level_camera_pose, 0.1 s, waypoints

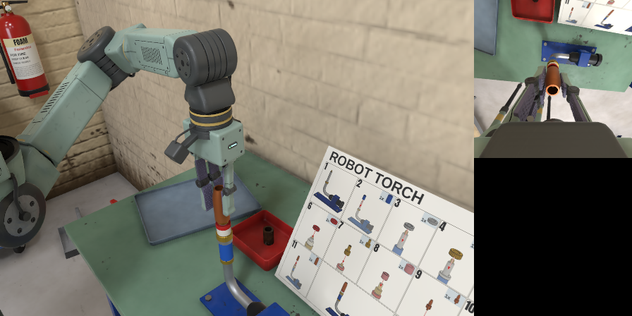R -55 412 556, 0 100 0, 70 0 -71, 25. Base. Camera 673, -3 51 86, 100 7 0
R486603389500600500570500429025 B500500500

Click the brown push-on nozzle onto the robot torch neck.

R486606389501600499570498429015
